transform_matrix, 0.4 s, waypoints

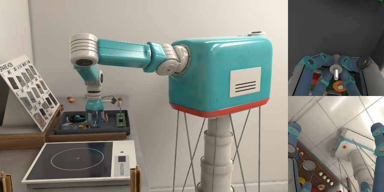R 391 -302 927, -1 1 -100, -93 37 1, 126, tips 0 -73 123, 72 0 123, 0 72 123, -72 0 123. L 309 451 837, 0 1 -100, -86 -50 -1, 13, tips 0 13 123, 14 0 123, 0 -13 123, -13 0 123. Base. Camera -899 1040 1296, 79 -56 -24, -58 -82 0
right matrix: -0.366 -0.930 -0.007 0.391 -0.930 0.366 0.006 -0.302 -0.003 0.009 -1.000 0.927; gripper: 0.126; thumb: 0.000 -0.073 0.123; index: 0.072 0.000 0.123; middle: 0.000 0.072 0.123; ring: -0.072 0.000 0.123
left matrix: 0.503 -0.865 0.005 0.309 -0.865 -0.503 0.005 0.451 -0.002 -0.007 -1.000 0.837; gripper: 0.013; thumb: 0.000 0.013 0.123; index: 0.014 0.000 0.123; middle: 0.000 -0.013 0.123; ring: -0.013 0.000 0.123
base: 0.000 0.000 0.000

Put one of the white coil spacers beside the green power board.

right matrix: -0.366 -0.930 -0.008 0.391 -0.931 0.366 0.006 -0.302 -0.002 0.009 -1.000 0.927
left matrix: 0.502 -0.865 0.004 0.309 -0.865 -0.502 0.005 0.452 -0.003 -0.006 -1.000 0.836; gripper: 0.024; thumb: 0.000 0.020 0.123; index: 0.020 0.000 0.123; middle: 0.000 -0.019 0.123; ring: -0.020 0.000 0.123
